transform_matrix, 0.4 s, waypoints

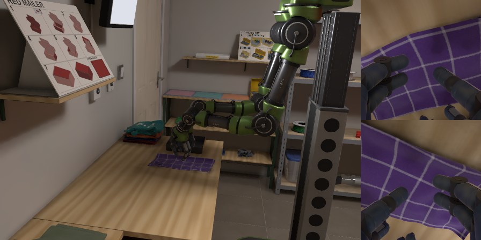R 540 -43 66, -5 10 -99, -89 -47 0, 28, tips 0 -23 145, 12 22 147, -12 22 147. L 545 51 65, -5 -10 -99, 90 -44 0, 28, tips 0 23 146, 12 -22 147, -12 -22 147. Base. Camera 295 1584 678, 16 -95 -27, -98 -18 4
right matrix: 0.462 -0.885 -0.054 0.540 -0.879 -0.465 0.101 -0.043 -0.114 0.001 -0.993 0.066; gripper: 0.028; thumb: 0.000 -0.023 0.145; index: 0.012 0.022 0.147; middle: -0.012 0.022 0.147
left matrix: 0.439 0.897 -0.051 0.545 0.891 -0.442 -0.104 0.051 -0.116 0.000 -0.993 0.065; gripper: 0.028; thumb: 0.000 0.023 0.146; index: 0.012 -0.022 0.147; middle: -0.012 -0.022 0.147
base: 0.000 0.000 0.000

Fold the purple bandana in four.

right matrix: 0.462 -0.886 -0.053 0.538 -0.880 -0.465 0.101 -0.045 -0.114 0.000 -0.994 0.040
left matrix: 0.440 0.897 -0.049 0.543 0.891 -0.442 -0.106 0.045 -0.117 0.003 -0.993 0.041; index: 0.012 -0.022 0.146
